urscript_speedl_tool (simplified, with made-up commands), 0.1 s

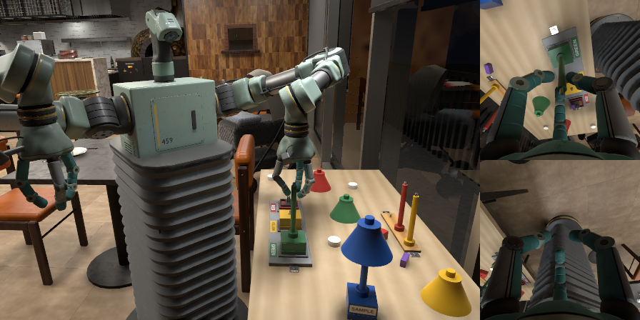R -362 271 598, 0 100 0, -67 0 74, 33, tips 0 -25 147, 21 13 147, -21 12 147. L 133 364 817, 0 100 0, -99 0 -11, 21, tips 0 19 146, 18 -9 146, -14 -8 145. Base. Camera 559, -1 32 95, 100 3 0

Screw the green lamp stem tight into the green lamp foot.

right: speedl(in_tool([0.000, 0.000, 0.000, 0.00, 0.00, 0.00]), a=5)
right: rq_move(195)
right: set_thumb([0.000, 0.000, 0.000])
right: set_index([0.000, 0.000, 0.000])
right: set_middle([0.000, 0.000, 0.000])
left: speedl(in_tool([0.000, 0.000, 0.000, 0.00, 0.01, -2.04]), a=5)
left: rq_move(210)
left: set_thumb([0.000, 0.000, 0.000])
left: set_index([0.000, 0.000, 0.000])
left: set_middle([0.000, 0.000, 0.000])
set_base([0.000, 0.000, 0.00])
